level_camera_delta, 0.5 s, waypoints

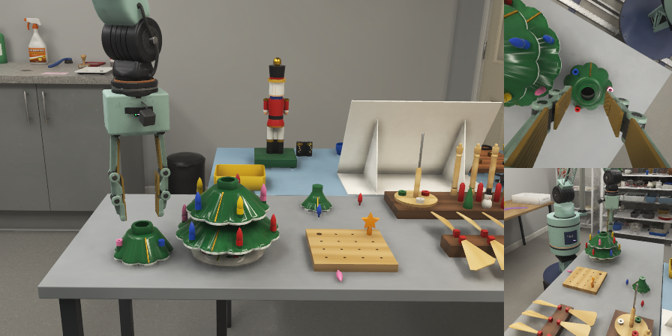R -228 402 1000, 0 100 -1, -94 -1 -35, 63. Base. Camera 513, 0 30 95, 100 -1 0

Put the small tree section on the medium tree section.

R500533500500500500500 B500500500
